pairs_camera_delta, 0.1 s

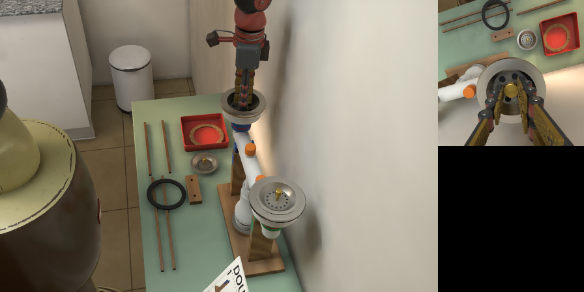R 60 -113 1076, -3 71 71, 5 -71 71, 22. Camera 1011, 2 -70 -71

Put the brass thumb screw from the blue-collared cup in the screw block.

position x=+0 y=+0 z=+1 rotation rx=+0.6 ry=-20.4 rz=-20.6 grip=-8
